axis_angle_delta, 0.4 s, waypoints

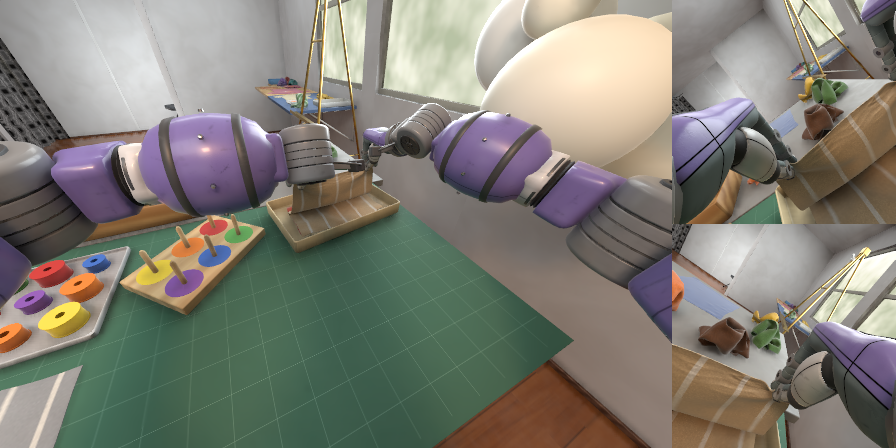R 794 -81 125, 42 14 -90, 85 29 45, 0, tips 15 40 125, 22 48 125, 4 50 127, -12 46 122. L 691 81 126, 43 14 -89, -85 -28 -45, 0, tips 13 -39 125, 22 -50 125, 7 -49 125, -12 -47 122. Base. Head 0 37. Camera 219 0 361, 80 0 -60, 0 -100 0

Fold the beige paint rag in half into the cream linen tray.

right position: 2.4 1.4 2.0; rotation: 0.30 -0.94 -0.20 4.4; thumb: 0.5 3.8 -2.1; index: -0.4 -2.1 -1.1; middle: 0.1 -1.4 -0.8
left position: 2.3 1.5 2.1; rotation: 0.22 -0.92 -0.33 4.0; thumb: 0.7 -4.0 -2.1; index: -0.3 2.4 -1.2; middle: -0.2 1.0 -0.5; ring: 0.0 0.0 0.0
base: 0.0 0.0 0.0
head: 0.1 0.0
